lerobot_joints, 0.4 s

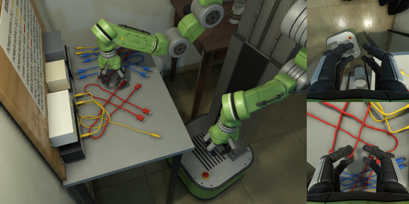R joints 15 -8 40 87 105 165 128, 449 -294 69, 0 0 -100, 79 -61 0, 26, tips 18 -21 146, 18 20 146, -18 21 147, -18 -21 147. L joints 1 -64 66 103 132 133 -70, 278 198 51, 0 0 -100, 94 -35 0, 20, tips 18 18 147, 18 -18 147, -18 -18 147, -18 18 147. Torso joints 692. Base. Camera 702 426 841, -34 -53 -78, -84 54 0
{"right_j1.pos": 14.6, "right_j2.pos": -8.2, "right_j3.pos": 39.6, "right_j4.pos": 86.9, "right_j5.pos": 104.7, "right_j6.pos": 165.0, "right_j7.pos": 127.6, "right_grip.pos": 20, "right_thumb_x.pos": 18.4, "right_thumb_y.pos": -21.3, "right_thumb_z.pos": 146.3, "right_index_x.pos": 18.4, "right_index_y.pos": 20.3, "right_index_z.pos": 146.4, "right_middle_x.pos": -18.4, "right_middle_y.pos": 20.7, "right_middle_z.pos": 146.6, "right_ring_x.pos": -18.4, "right_ring_y.pos": -20.7, "right_ring_z.pos": 146.6, "left_j1.pos": 0.5, "left_j2.pos": -63.6, "left_j3.pos": 66.0, "left_j4.pos": 102.8, "left_j5.pos": 131.6, "left_j6.pos": 132.6, "left_j7.pos": -69.9, "left_grip.pos": 16, "left_thumb_x.pos": 18.4, "left_thumb_y.pos": 18.1, "left_thumb_z.pos": 146.7, "left_index_x.pos": 18.4, "left_index_y.pos": -17.6, "left_index_z.pos": 146.7, "left_middle_x.pos": -18.4, "left_middle_y.pos": -17.7, "left_middle_z.pos": 146.7, "left_ring_x.pos": -18.4, "left_ring_y.pos": 17.7, "left_ring_z.pos": 146.6, "t1.pos": 692.3, "forward.pos": 0.0, "left.pos": 0.0, "turn_left.pos": 0.0}

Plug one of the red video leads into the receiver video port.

{"right_j1.pos": 16.0, "right_j2.pos": -12.1, "right_j3.pos": 41.4, "right_j4.pos": 89.2, "right_j5.pos": 104.6, "right_j6.pos": 165.1, "right_j7.pos": 146.4, "right_grip.pos": 21, "right_thumb_x.pos": 18.4, "right_thumb_y.pos": -21.5, "right_thumb_z.pos": 146.5, "right_index_x.pos": 18.4, "right_index_y.pos": 21.5, "right_index_z.pos": 146.7, "right_middle_x.pos": -18.4, "right_middle_y.pos": 21.9, "right_middle_z.pos": 146.9, "right_ring_x.pos": -18.4, "right_ring_y.pos": -21.9, "right_ring_z.pos": 146.8, "left_j1.pos": 0.5, "left_j2.pos": -63.7, "left_j3.pos": 66.0, "left_j4.pos": 102.8, "left_j5.pos": 131.6, "left_j6.pos": 132.6, "left_j7.pos": -69.9, "left_grip.pos": 16, "left_thumb_x.pos": 18.4, "left_thumb_y.pos": 17.5, "left_thumb_z.pos": 146.7, "left_index_x.pos": 18.4, "left_index_y.pos": -18.3, "left_index_z.pos": 147.2, "left_middle_x.pos": -18.4, "left_middle_y.pos": -17.4, "left_middle_z.pos": 147.1, "left_ring_x.pos": -18.4, "left_ring_y.pos": 18.3, "left_ring_z.pos": 147.0, "t1.pos": 692.3, "forward.pos": 0.0, "left.pos": 0.0, "turn_left.pos": 0.0}
